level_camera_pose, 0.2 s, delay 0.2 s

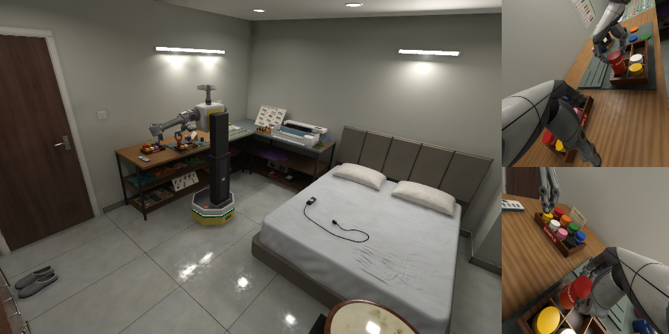R -840 1032 2853, -1 100 0, -95 -1 33, 41, tips 14 20 134, 26 78 135, 5 78 135, -11 47 60. L -995 997 2657, 0 100 0, 9 0 -100, 104, tips 9 10 133, 25 -112 135, 6 -113 135, -11 -113 131. Base. Camera 1179, 2 43 90, 100 -5 0
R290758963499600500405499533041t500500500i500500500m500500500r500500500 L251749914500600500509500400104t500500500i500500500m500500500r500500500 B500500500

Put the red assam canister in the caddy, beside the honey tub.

R290765963498600503405497533027t506542485i497478494m501479492
